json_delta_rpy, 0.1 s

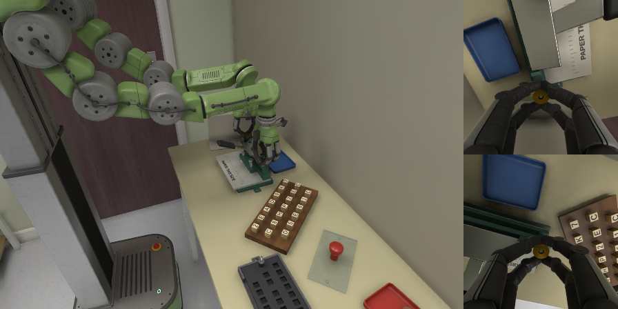R 625 -159 900, -1 0 -100, 41 -91 0, 1, tips 18 -9 146, 18 8 145, -18 7 146, -18 -6 146. L 608 26 901, 0 0 -100, -98 17 0, 0, tips 19 5 146, 18 -6 146, -18 -6 146, -18 6 145. Base. Camera 327 -963 1514, 18 81 -57, 97 -24 -4

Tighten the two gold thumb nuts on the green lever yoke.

{"right": {"position": {"x": 0.3, "y": -1.0, "z": 0.9}, "rotation": {"roll": -0.3, "pitch": -0.3, "yaw": -11.2}, "thumb": {"thumb_x": 0.1, "thumb_y": 2.6, "thumb_z": -1.2}, "index": {"index_x": 0.0, "index_y": -3.6, "index_z": -2.1}, "middle": {"middle_x": 0.0, "middle_y": -4.2, "middle_z": -3.1}, "ring": {"ring_x": 0.0, "ring_y": 2.9, "ring_z": -3.0}}, "left": {"rotation": {"roll": 0.1, "pitch": 0.3, "yaw": -11.5}, "thumb": {"thumb_x": 0.3, "thumb_y": -3.7, "thumb_z": -1.3}, "index": {"index_x": 0.0, "index_y": 4.2, "index_z": -2.0}, "middle": {"middle_x": 0.0, "middle_y": 3.0, "middle_z": -0.7}, "ring": {"ring_x": 0.0, "ring_y": -4.8, "ring_z": -2.1}}}
